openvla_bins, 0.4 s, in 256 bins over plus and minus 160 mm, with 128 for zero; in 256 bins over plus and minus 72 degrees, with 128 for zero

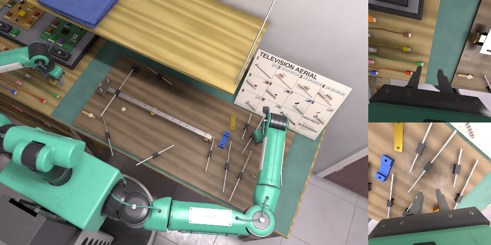R 336 87 1340, -5 40 91, 96 -23 16, 32. L -575 -189 1385, -3 39 92, 89 42 -15, 40. Base. Camera 1343, 4 -40 -92

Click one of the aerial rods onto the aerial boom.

188 151 122 127 139 154 74 128 128 128 128 128 128 93 128 128 128
